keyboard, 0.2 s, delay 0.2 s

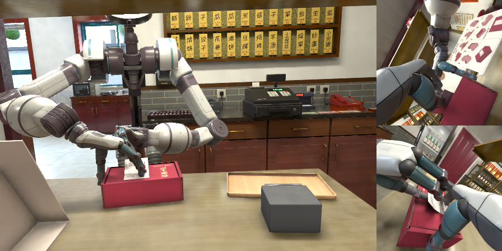R -224 312 818, 27 96 -5, 95 -27 -15, 119, tips 21 -14 152, 30 130 154, 6 132 154. L -207 268 881, 34 37 -86, 37 79 49, 28, tips 21 -34 153, 30 -82 154, 5 -82 155. Base. Camera 386, -1 19 98, 100 4 0

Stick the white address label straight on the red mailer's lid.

R> a7 f3 s9
